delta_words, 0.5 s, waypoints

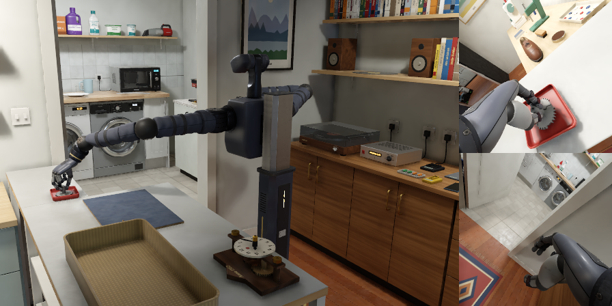R 57 474 2478, 0 100 0, -64 0 77, 52, tips 15 13 125, 24 80 125, 6 80 126, -10 40 66, -22 39 60. L -725 626 1767, -1 100 0, 88 0 47, 5, tips 15 -34 124, 23 -51 125, 7 -58 125, -10 -42 56, -22 -42 51. Base. Camera 666, 0 25 97, 100 -1 0

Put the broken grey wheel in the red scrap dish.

R right 0 tipaway 0 open 1t500501500i500500500m500500500r500500500l500500500 L down 3 close 5t500495499i500501500m500505498r500501500l501501501 B500500500
